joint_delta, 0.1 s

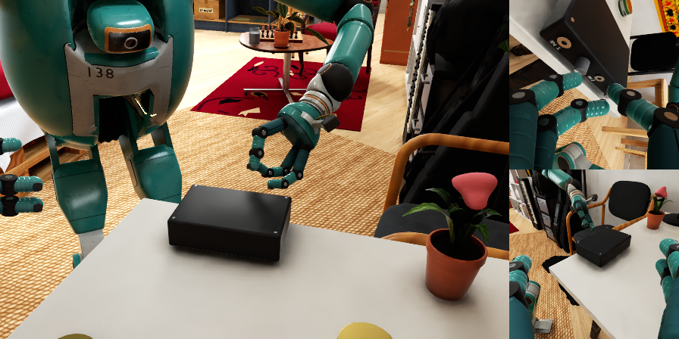R joints 40 33 17 87 111 -101 20, 469 -212 166, -4 99 -17, 100 5 2, 126, tips 0 -75 146, 12 74 147, -12 74 147. L joints 33 74 -39 119 112 -21 95, 428 136 58, 33 -83 -45, -26 -54 80, 11, tips 0 22 146, 12 -20 147, -12 8 133. Torso joints 416. Camera 988 -209 400, -77 45 -46, 49 87 2

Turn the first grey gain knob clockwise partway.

L524474473475475505514501t500500500i500501500m500500500
